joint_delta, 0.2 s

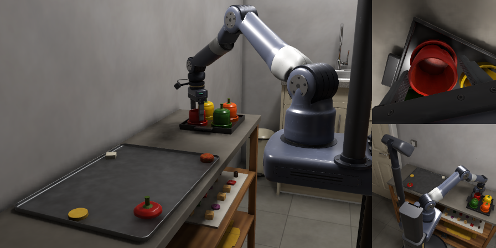R joints 34 64 53 0 63 -76, 555 -338 55, -1 1 -100, 66 -75 -1, 88. Torso joints 580. Base. Camera -5 1082 461, 38 -88 -28, -92 -39 -3

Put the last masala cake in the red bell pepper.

R500496500500504500500 B500500500
